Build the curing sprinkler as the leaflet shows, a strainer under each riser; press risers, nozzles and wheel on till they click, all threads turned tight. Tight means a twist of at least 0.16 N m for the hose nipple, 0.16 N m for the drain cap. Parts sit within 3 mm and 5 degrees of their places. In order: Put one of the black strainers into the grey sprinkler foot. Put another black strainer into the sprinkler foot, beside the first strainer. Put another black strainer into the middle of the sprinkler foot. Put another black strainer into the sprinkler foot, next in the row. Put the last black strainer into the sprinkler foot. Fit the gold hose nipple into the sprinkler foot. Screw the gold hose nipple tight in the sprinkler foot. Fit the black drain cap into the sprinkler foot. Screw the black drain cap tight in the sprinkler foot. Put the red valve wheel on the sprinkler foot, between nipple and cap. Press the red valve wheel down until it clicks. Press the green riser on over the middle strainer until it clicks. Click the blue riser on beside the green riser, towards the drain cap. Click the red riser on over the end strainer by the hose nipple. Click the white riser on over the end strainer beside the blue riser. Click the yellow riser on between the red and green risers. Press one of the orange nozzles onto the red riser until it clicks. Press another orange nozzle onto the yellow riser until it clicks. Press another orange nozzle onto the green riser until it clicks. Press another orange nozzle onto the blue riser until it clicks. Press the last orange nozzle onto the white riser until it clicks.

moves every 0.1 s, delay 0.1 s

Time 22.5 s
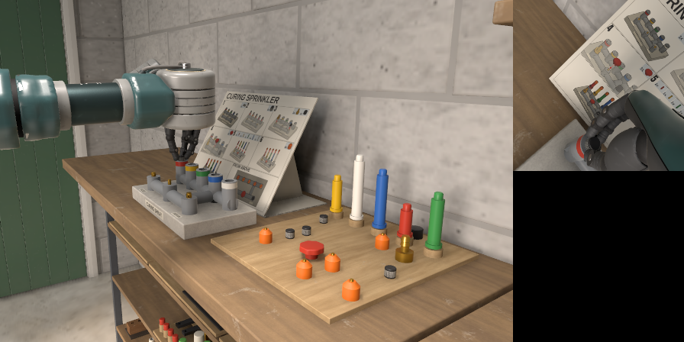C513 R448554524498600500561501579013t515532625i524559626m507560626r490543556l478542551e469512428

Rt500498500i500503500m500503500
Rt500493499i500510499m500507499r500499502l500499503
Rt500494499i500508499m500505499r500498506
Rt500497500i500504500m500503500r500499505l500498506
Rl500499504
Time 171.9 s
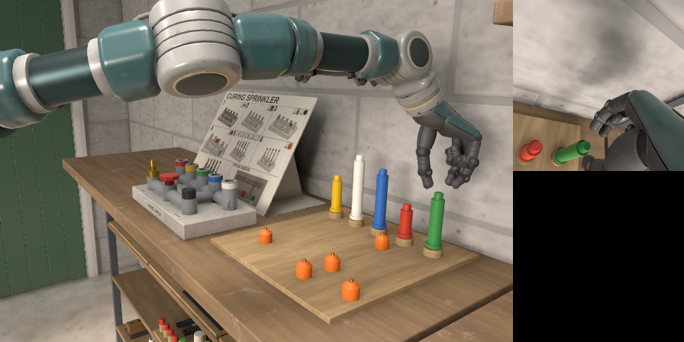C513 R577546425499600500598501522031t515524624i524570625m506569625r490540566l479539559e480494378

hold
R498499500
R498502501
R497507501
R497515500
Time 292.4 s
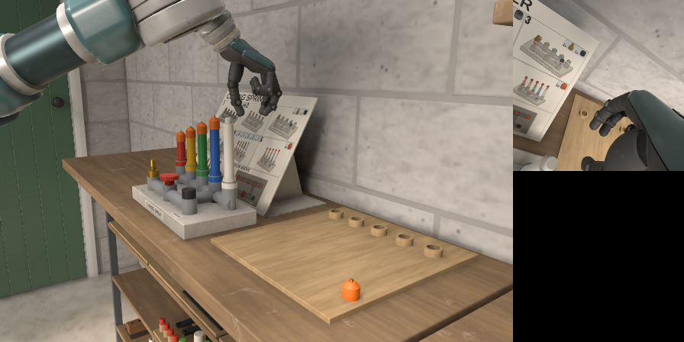C513 R497519465501600503593498538034t515522624i524571626m506571625r490540566l479539560e475480369

R530523458500515500500
R528524457500516500500
R526524456499516500500e494503479
R525525456499516500500e495505481
R523526456499515500500e495505482
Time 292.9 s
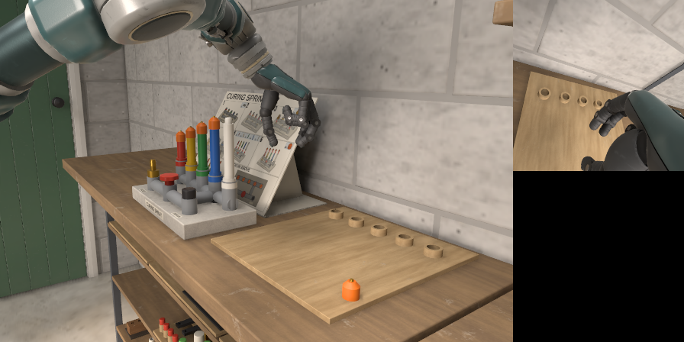C513 R513531444501600502599499513034t515522624i524571626m506571625r490540566l479539560e471481355

R521526455499515500500e495504484
R519526454499515500500e494504483
R517527454500515500500e494505484
R515527454500514500500e494507483
R513528453499512500500e494507484
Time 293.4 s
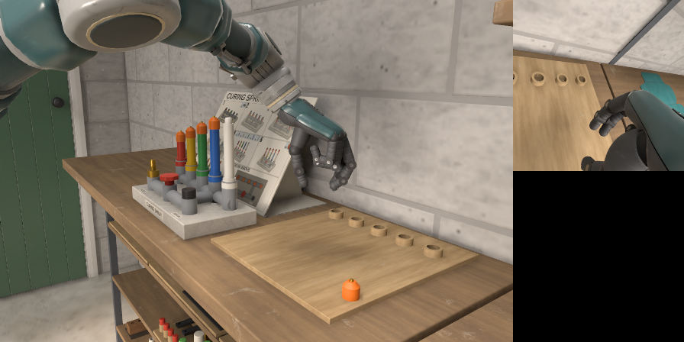C513 R526546418500600501599500484034t515522624i524571626m506571625r490540566l479539560e468483345

R511528453499511500500e494508484
R509527456499510500500e493500489
R505521467499507500500e492469511
R502514477499504499500e493457524
R501509484499503499500e496471519
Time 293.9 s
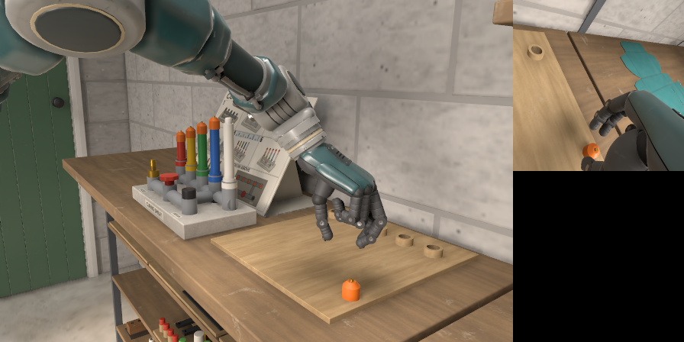C513 R532560396500600501594501466034t515522624i524571626m506571625r490540566l479539560e463481340

R501509485500502500500e499490508
R501509486500502500500e500495506
R500510489500502500500e501496507
R498508494e503499507
hold
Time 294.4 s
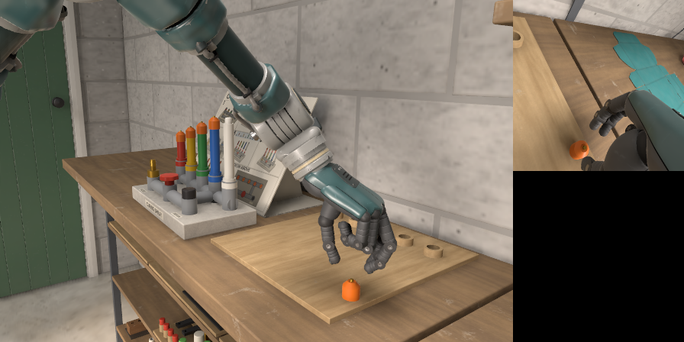C513 R533566389500600500593500462034t515522624i524571626m506571625r490540566l479539560e462471346

hold
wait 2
R499499501
R499499502
hold
hold
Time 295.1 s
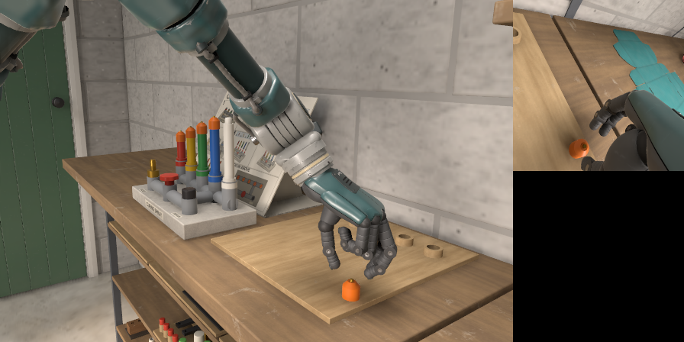C513 R533566388500600500592500462034t515522624i524571626m506571625r490540566l479539560e462471346

hold
R499503501
R498507502
R498514502
R498518503
R499517502
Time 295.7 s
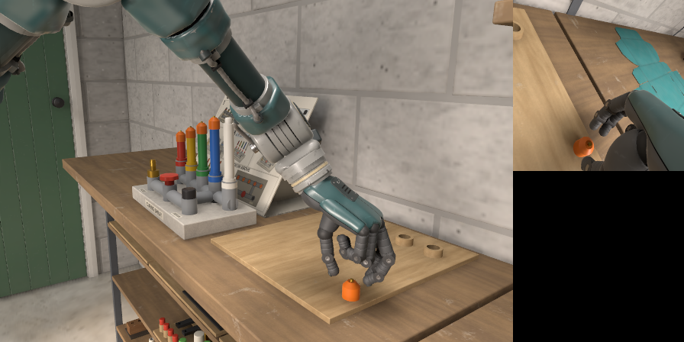C513 R533570389500600500592500462034t515522624i524571626m506571625r490540566l479539560e463472347

R499511501
R498505500
hold
hold
R499499501
hold
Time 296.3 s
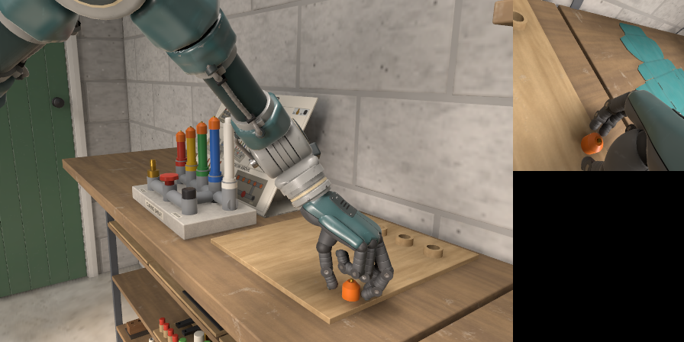C513 R532575389500600500592500462034t515522624i524571626m506571625r490540566l479539560e465475348

Rt500504500i500494499m500495500
Rt500510500m500490500
Rt500510501i500495500m500495500
Rt500503500i500496500m500495500
Rt500497500i500496500m500499500
Rt500503499i499500500
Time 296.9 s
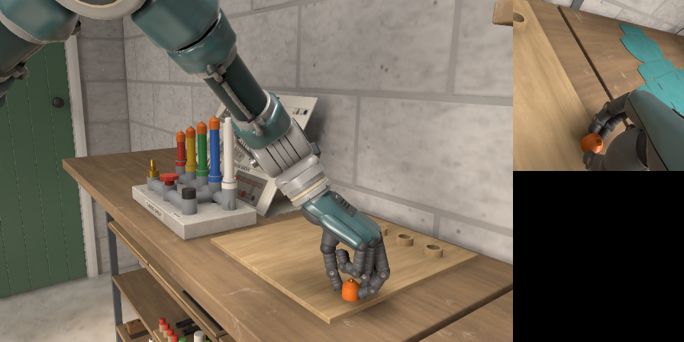C513 R532575389500600500592500462021t515529625i524564625m506564626r490540566l479539560e465475348

Rt501509498i499500500m500498499r500500499l500500499
Rt501513497i499499499m500496498r500500497l500500497
R499497501i500496499m500495498
R498492502t500509498r500500497l501500497
R495488509500499500500i499495499m500494498r500500497
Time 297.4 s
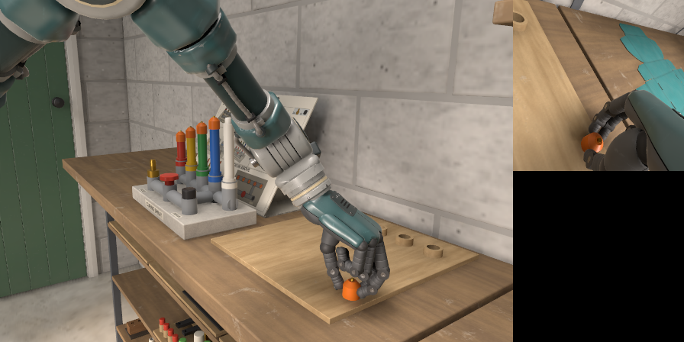C513 R533575389500600500592500462019t516531624i524565625m506564625r490540563l479539557e465474348

R490486522500498500500l501501498e501497506
R486484536500496500500r500500497l500501498e503497511
R482481545500494500500t500510498l500500498e504495514
R479476547500492500500t500510497r500501497l500500498e502493514
R478472546500490500500t500511497l500501498e500492512
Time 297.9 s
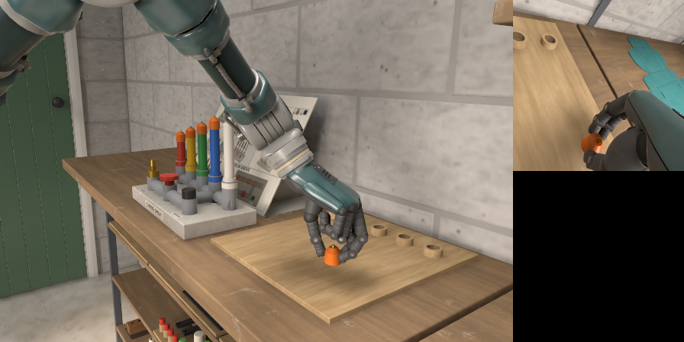C513 R527566404500600500595500468019t515531624i523564625m507564625r490540559l479540553e465471352

R478468544500489500500e499492510
R478465542500488500500m499494497r500501499l500501499e498491509
R477463540500487500500e497492507
R477462538500487500500
R476461537501486501500t501510497m500494498r499501499l500501499e501501500
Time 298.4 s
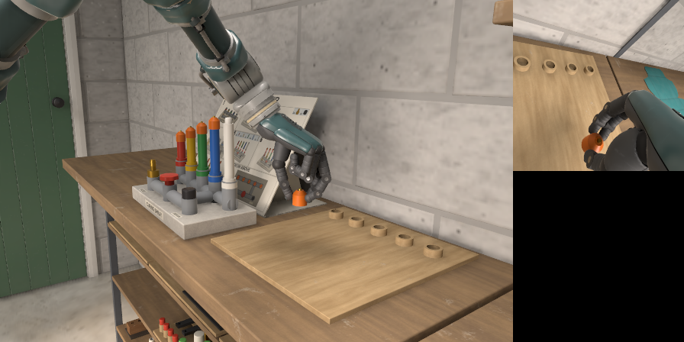C513 R516549425501600500599499488018t515531624i523564625m506564625r490542557l478541551e463466356

R475460536500485501500e509516495
R475461535500484501500e518530495
R475461535500485500500e518527502
R474462536501485500500e513514512
R471464538500485500500
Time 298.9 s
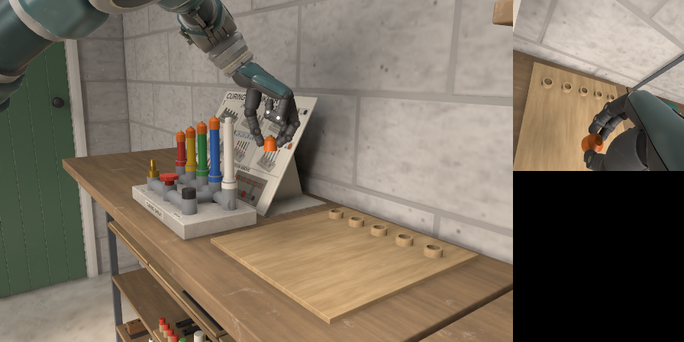C513 R503529443500600500599500514018t515531624i523564625m506564625r490542556l478542551e467473355

R470468540500486500500
R469473542500488500500
R470481542500490500500
R473490539500493500500
R479499530501495501500
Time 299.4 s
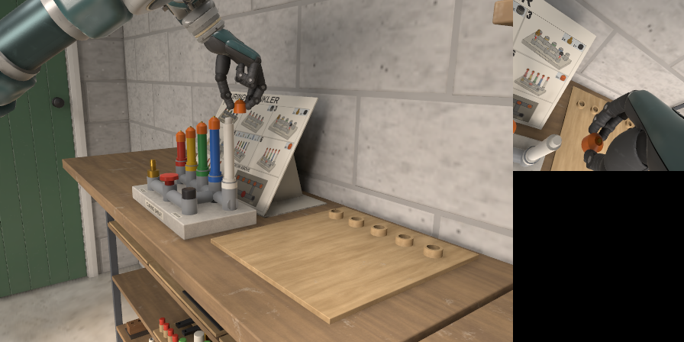C513 R488515463501600499594500535018t515531624i523564625m506564625r490542556l478542551e470471369

R487505518
R494505507501499500500
hold
hold
R499500499
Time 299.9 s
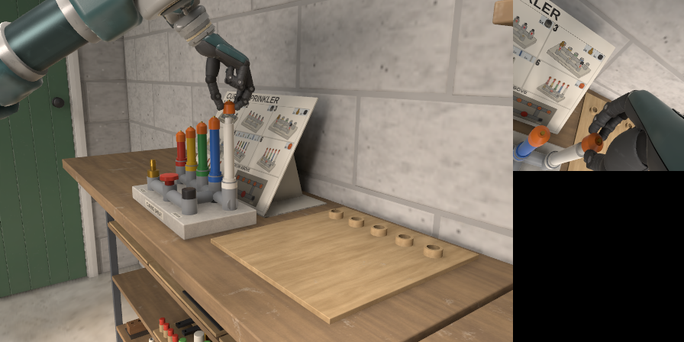C513 R484517470500600500593500538018t515531624i523564625m506564625r490542556l478542551e471472377

Rt499510498r500501500
hold
hold
hold
R499500498
hold
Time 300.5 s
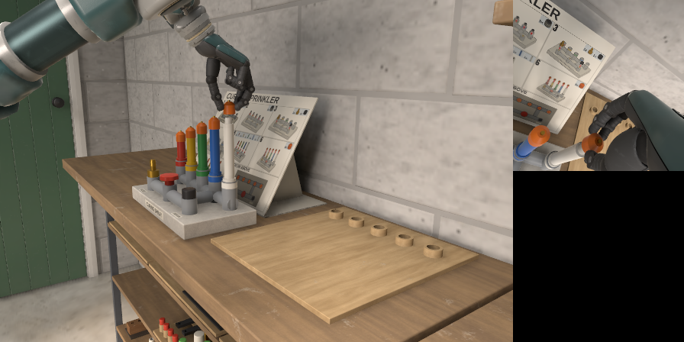C513 R484517470500600500593500538018t514531625i523564625m506564625r490543556l478542551e471472377

hold
hold
R498499500
R498499500501500501500t501510497
R497500499
R498502499501500501500
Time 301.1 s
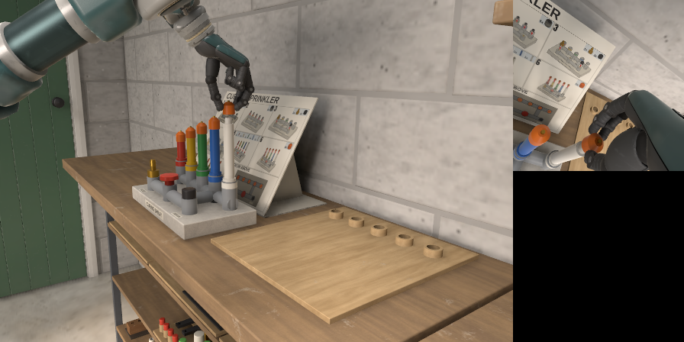C513 R484517470499600501593501538018t514531625i523564625m506564625r490543556l478542551e472472376

R498504499
R498504500
R499504500
R499503500
R499502499
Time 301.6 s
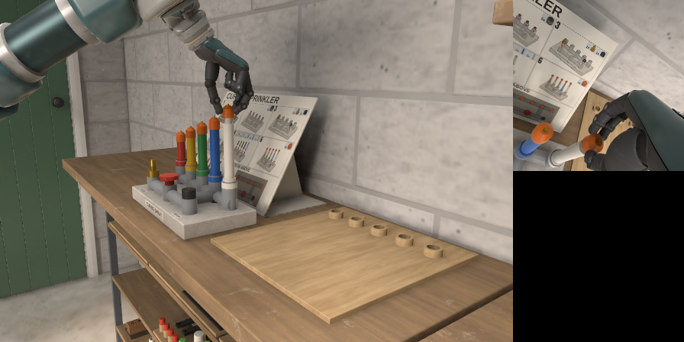C513 R483519470499600501593501538018t514531624i523564625m506564625r490543556l478542551e472473376

hold
hold
hold
Rt502513496i500494498m500493497
R498500500t503522492i499490496m500489495l501499501
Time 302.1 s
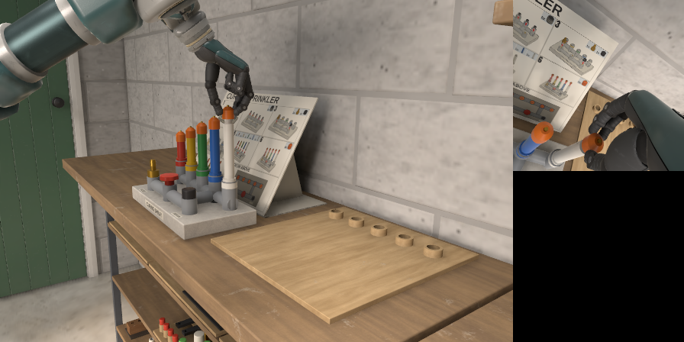C513 R483520470499600501593501538018t514531624i523564625m506564625r490543556l478542551e472473376

R498501500t503526490i498488496m500487495
R498503500t503527489i498487496m499486494
R498505499
R498507499t503526490
R499509500l500501500
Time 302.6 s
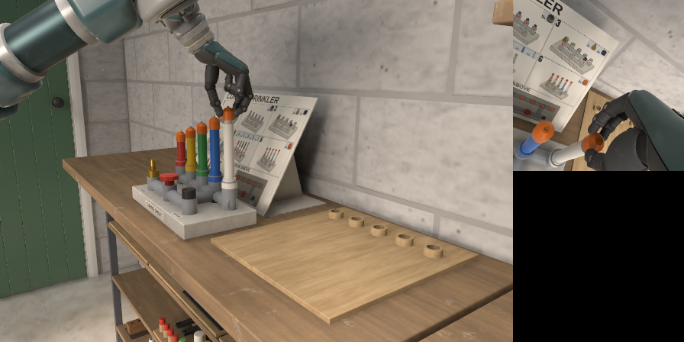C513 R483521470499600502593500538016t515532624i524564625m505564625r490543556l478541551e472473376

R499511500
R498512500
R498513500
R499511501
hold
